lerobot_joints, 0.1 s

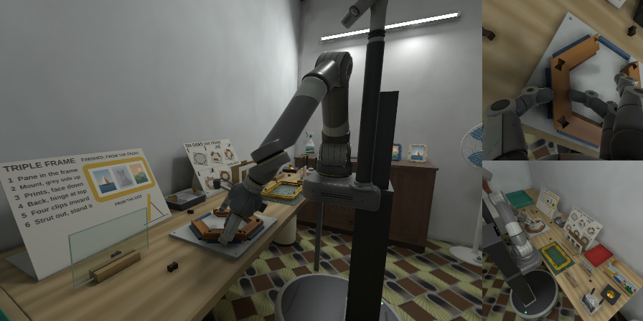R joints -94 34 -18 105 -44 46 157, 298 530 38, 51 2 -86, 37 -91 20, 26, tips 0 -28 158, 30 101 173, 0 21 161, -30 101 173. Torso joints 655. Base. Camera -61 1073 361, 48 -86 -16, -87 -49 0
{"j1.pos": -94.0, "j2.pos": 34.3, "j3.pos": -18.1, "j4.pos": 105.5, "j5.pos": -44.1, "j6.pos": 45.6, "j7.pos": 157.1, "grip.pos": 17, "thumb_x.pos": 0.0, "thumb_y.pos": -28.0, "thumb_z.pos": 157.8, "index_x.pos": 30.3, "index_y.pos": 101.0, "index_z.pos": 173.3, "middle_x.pos": 0.0, "middle_y.pos": 21.2, "middle_z.pos": 160.7, "ring_x.pos": -30.3, "ring_y.pos": 100.7, "ring_z.pos": 172.8, "t1.pos": 655.0, "forward.pos": 0.0, "left.pos": 0.0, "turn_left.pos": 0.0}

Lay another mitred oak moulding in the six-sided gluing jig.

{"j1.pos": -94.0, "j2.pos": 34.9, "j3.pos": -18.1, "j4.pos": 105.5, "j5.pos": -44.1, "j6.pos": 44.9, "j7.pos": 157.7, "grip.pos": 7, "thumb_x.pos": 0.0, "thumb_y.pos": -24.7, "thumb_z.pos": 156.2, "index_x.pos": 30.3, "index_y.pos": 101.4, "index_z.pos": 173.1, "middle_x.pos": 0.0, "middle_y.pos": 15.2, "middle_z.pos": 157.7, "ring_x.pos": -30.3, "ring_y.pos": 100.8, "ring_z.pos": 172.7, "t1.pos": 655.0, "forward.pos": 0.2, "left.pos": 0.0, "turn_left.pos": 0.0}
